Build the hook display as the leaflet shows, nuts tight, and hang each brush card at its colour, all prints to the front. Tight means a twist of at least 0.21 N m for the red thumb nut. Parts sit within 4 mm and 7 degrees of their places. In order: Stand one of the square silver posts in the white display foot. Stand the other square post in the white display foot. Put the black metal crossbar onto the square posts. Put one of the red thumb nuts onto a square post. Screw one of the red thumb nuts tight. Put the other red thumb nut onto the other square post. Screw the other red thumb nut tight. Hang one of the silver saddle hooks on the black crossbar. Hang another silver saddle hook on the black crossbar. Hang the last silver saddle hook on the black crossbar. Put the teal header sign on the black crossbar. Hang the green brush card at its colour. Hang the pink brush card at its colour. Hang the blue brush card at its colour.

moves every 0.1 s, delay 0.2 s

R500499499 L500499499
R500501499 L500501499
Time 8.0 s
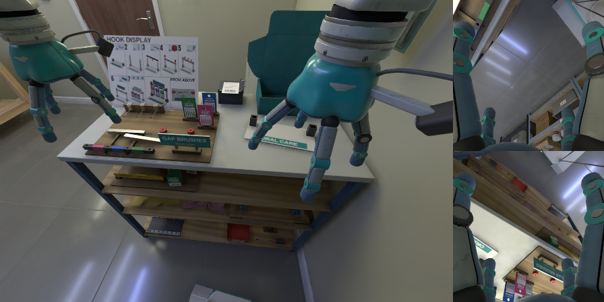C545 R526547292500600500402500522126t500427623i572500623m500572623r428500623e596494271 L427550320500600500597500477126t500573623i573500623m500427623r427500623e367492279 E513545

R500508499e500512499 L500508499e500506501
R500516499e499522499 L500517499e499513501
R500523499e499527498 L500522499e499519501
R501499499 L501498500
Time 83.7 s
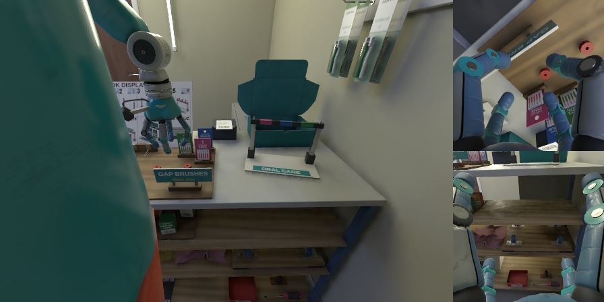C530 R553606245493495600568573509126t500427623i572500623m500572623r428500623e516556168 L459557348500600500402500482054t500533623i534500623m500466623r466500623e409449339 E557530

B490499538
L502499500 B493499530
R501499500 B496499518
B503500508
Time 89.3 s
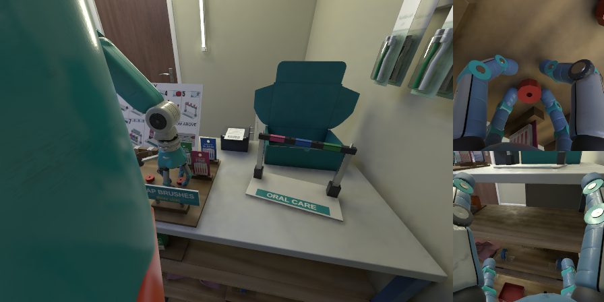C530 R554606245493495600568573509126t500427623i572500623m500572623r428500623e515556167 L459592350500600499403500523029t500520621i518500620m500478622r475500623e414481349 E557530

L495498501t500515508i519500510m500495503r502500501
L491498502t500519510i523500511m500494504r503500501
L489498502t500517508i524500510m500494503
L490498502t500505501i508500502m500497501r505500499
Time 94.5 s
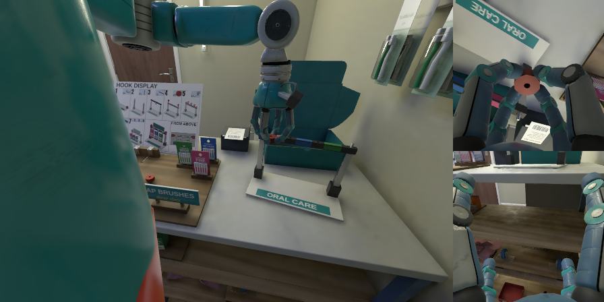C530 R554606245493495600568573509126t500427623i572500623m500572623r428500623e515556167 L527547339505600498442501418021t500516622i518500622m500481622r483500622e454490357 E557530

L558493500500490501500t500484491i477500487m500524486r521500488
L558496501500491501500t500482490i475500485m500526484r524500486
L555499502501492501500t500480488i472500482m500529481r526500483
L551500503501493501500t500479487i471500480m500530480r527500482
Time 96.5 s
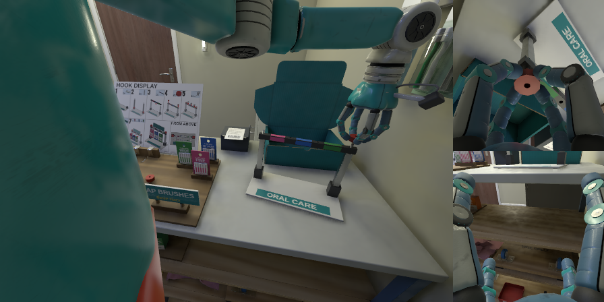C530 R554606245493495600568573509126t500427623i572500623m500572623r428500623e515556167 L577548341500600500467500406021t500516622i518500622m500481622r483500622e505492336 E557530

L500504500
L500503500
hold
Lt500483490i476500486m500525485r522500487
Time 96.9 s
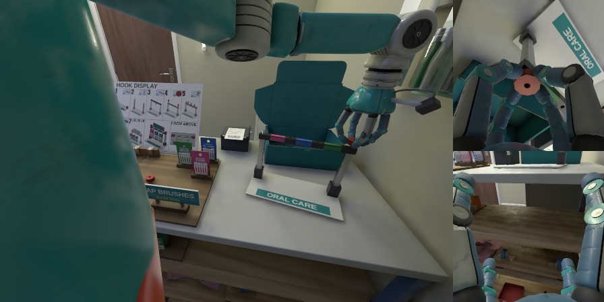C530 R553606245493495600568573509126t500427623i572500623m500572623r428500623e515556167 L577551341500600500467500406021t500516622i518500622m500481622r483500622e505494336 E557530

Lt500481489i473500483m500527483r525500485
Lt500479487i471500480m500530480r527500482
L499500500500504501500
L499500500500524500500
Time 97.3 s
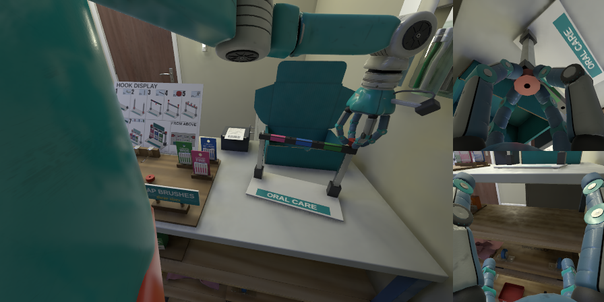C530 R554606245493495600568573509126t500427623i572500623m500572623r428500623e515556167 L578551341500600500467500406021t500516622i517500622m500481622r483500622e505494336 E557530

L499500499500546500500t500479487r528500482e500494502
L499500500500557500500i470500480m500531479r528500481
L500500500500559500500t500478486i470500479
L500500499500558500500t500480488i472500482m500529481r526500484
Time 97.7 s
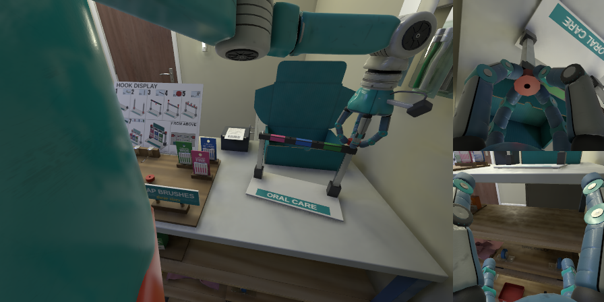C530 R553606245493495600568573509126t500427623i572500623m500572623r428500623e515556167 L577551341500600500436500423021t500516622i517500622m500482622r483500622e505492336 E557530

L500500499500558500500t500478486i470500479m500531478r529500481
L500500499500559500500
L500500500500559500500
L499500500500560500500e501496501
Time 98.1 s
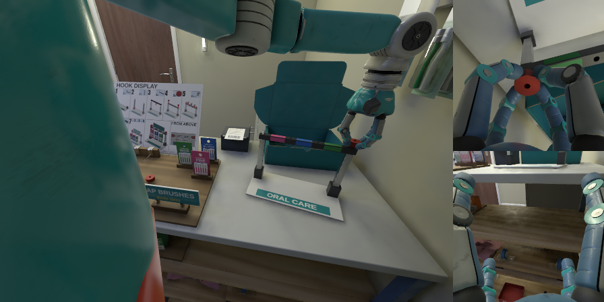C530 R554606245493495600568573509126t500427623i572500623m500572623r428500623e515556167 L577551341500600500401500511021t500516622i517500622m500482622r483500622e505491336 E557530

L499500499500559500500
L499500499500558500500
L500500499500558500500
L500500499500559500500
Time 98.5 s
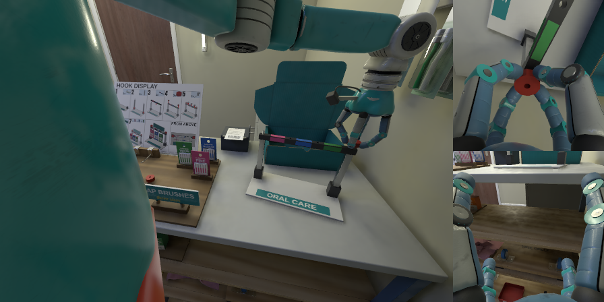C530 R553607245493495600568573509126t500427623i572500623m500572623r428500623e515556167 L577551341500600500446500584021t500516622i517500622m500482622r483500622e505490336 E557530

L499500499500559500500
L499500499500558500500e500496501
L499500499500559500500
L499500500500559500500
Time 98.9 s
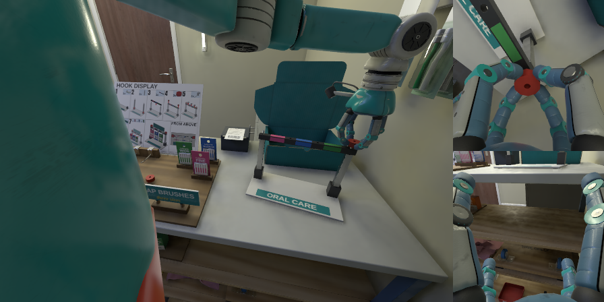C530 R553607245493495600568573509126t500427623i572500623m500572623r428500623e515556167 L577551341500600500520500598021t500516622i517500622m500482622r483500622e506490336 E557530

L499500500500555500500
L499500500500534500500
hold
hold
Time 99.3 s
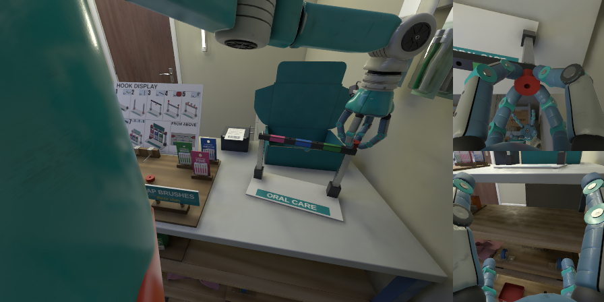C530 R553607245493495600568573509126t500427623i572500623m500572623r428500623e515556167 L577552341500600500588500548021t500516622i517500622m500482622r483500622e506489337 E557530

hold
Lt500488494i483500491m500518491r516500492
L499500499500498500500t500501500i499500500m500501500r501500500
L499500499500496500500t500501500i501500500m500499500r499500500
L499500500500489501500t500502500i502500500m500498500r498500500
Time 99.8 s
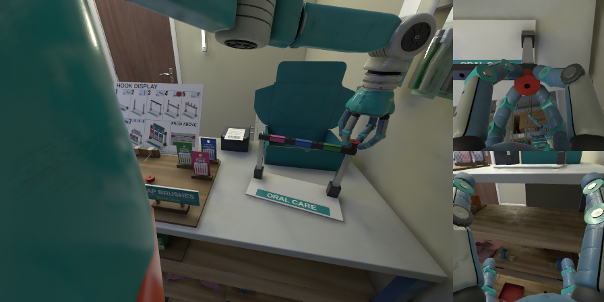C530 R553607245493495600568573509126t500427623i572500623m500572623r428500623e515556167 L578552341500600500592500539021t500516622i518500622m500481622r483500622e506489337 E557530

L499500500500470501500t500503500i503500500m500497500r497500500
L499499500500451500500t500503500i503500500m500497500r497500500e501501500
L499498499500442499500t500503500i503500500r497500500
L499497500500441499500i501500500m500500499r498500500
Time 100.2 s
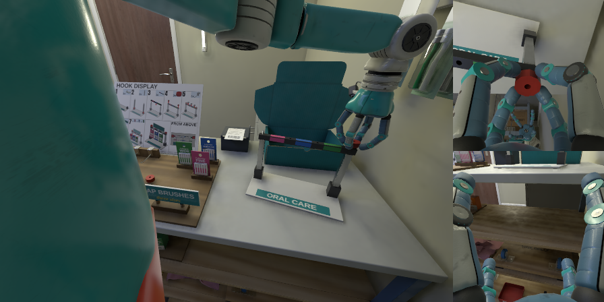C530 R553607245493495600568573509126t500427623i572500623m500572623r428500623e515556167 L577552341499600500576500566028t500520623i521500623m500478623r480500623e506489336 E557530

L499498500500441500500
L500498499500441500500t500501500i501500500m500499500r499500500e501498500
L500498499500441500500t500502500r499500500
L499498500500441500500i502500500m500498501r498500500
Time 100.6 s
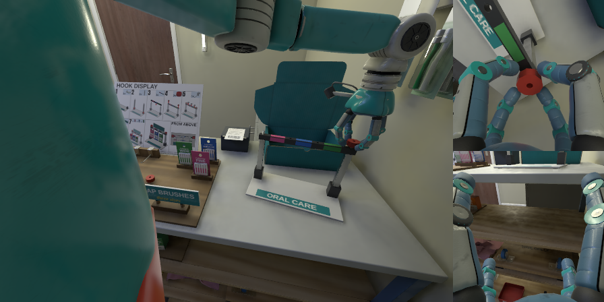C530 R554606245493495600568573509126t500427623i572500623m500572623r428500623e515556167 L577552341500600500486500599031t500522623i523500623m500478622r477500623e505490336 E557530

L499499499499441500500t500502500
L499498499499441500500
L499498500500441500500r499500501
L499499500500441500500
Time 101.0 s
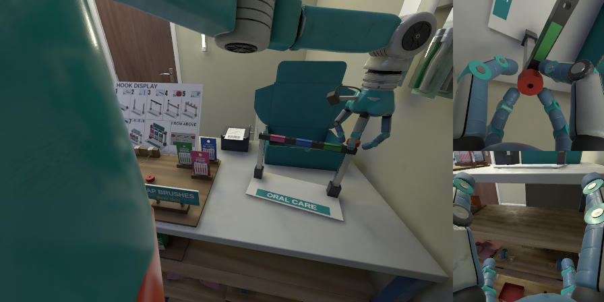C530 R553606245493495600568573509126t500427623i572500623m500572623r428500623e515556167 L577551341500600500420500561035t500524623i524500623m500476623r476500623e505490336 E557530

L499498500500440500500e501500500
L500498500500441500500
L500498500500442500500
L499499499500441500500
